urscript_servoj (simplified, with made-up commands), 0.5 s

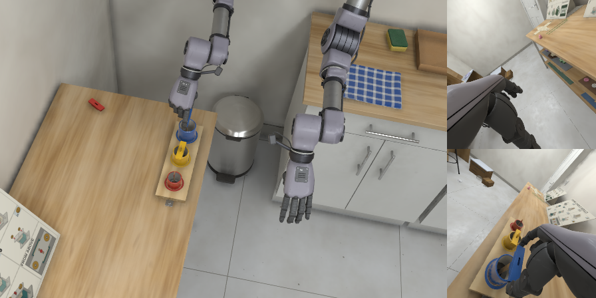R joints -29 -4 105 -16 -40 20, 297 -279 116, 0 -2 -100, 97 -24 0, 47, tips 14 4 124, 24 87 126, 5 45 63, -12 43 56, -28 40 50. L joints 27 -13 63 164 54 -172, 621 29 202, 0 0 -100, -100 0 0, 96, tips 15 12 123, 26 -105 124, 5 -106 125, -16 -106 122, -40 -102 103. Torso joints 714. Base. Camera 1366 -219 1452, -58 4 -81, -6 99 10
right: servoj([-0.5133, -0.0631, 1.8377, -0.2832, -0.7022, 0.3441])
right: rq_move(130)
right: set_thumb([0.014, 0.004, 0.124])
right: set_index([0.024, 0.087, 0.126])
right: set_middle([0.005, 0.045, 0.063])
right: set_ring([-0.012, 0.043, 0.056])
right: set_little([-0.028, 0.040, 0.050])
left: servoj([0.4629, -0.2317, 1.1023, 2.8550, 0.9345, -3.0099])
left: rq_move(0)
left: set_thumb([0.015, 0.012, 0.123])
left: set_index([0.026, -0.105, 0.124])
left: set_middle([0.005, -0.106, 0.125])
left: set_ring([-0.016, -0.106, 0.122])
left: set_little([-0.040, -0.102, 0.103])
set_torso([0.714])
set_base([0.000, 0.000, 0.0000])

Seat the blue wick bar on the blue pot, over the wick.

right: servoj([-0.4887, -0.0667, 1.7265, -0.3270, -0.6205, 0.3880])
right: rq_move(171)
right: set_thumb([0.017, 0.017, 0.124])
right: set_index([0.023, 0.074, 0.126])
right: set_little([-0.027, 0.040, 0.050])
